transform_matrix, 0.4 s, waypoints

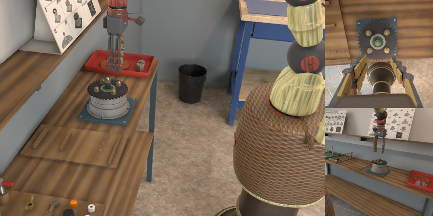R 650 -13 213, 1 0 -100, -5 -100 0, 60. Base. Camera 373 1166 800, 7 -84 -54, -99 -12 6
matrix: 0.998 -0.054 0.008 0.650 -0.054 -0.999 -0.002 -0.013 0.008 0.001 -1.000 0.213; gripper: 0.060
base: 0.000 0.000 0.000

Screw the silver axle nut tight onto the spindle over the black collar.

matrix: 1.000 -0.009 -0.004 0.591 -0.009 -1.000 -0.002 -0.014 -0.004 0.002 -1.000 0.257; gripper: 0.090
